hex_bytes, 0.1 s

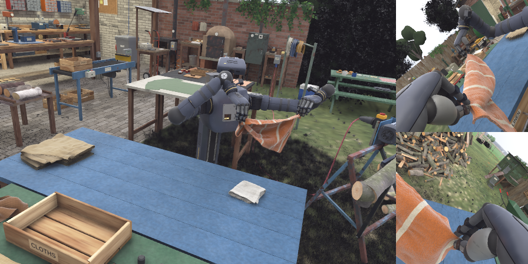R 258 467 1357, 10 99 -11, 64 -15 -75, 0, tips 15 38 124, 22 55 127, 3 52 126, -13 47 122, -28 49 109. L 608 467 1533, -40 88 -25, 75 47 47, 0, tips 15 -43 124, 22 -55 127, 4 -42 123, -12 -47 122, -27 -49 109. Base. Camera 1621, 3 38 93, 100 -9 0

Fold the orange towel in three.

800800800800800800FFF800800800800800800800800800800800800800800800800800800800800800FEB8008008008008008008008008008008008008008008008038007F6
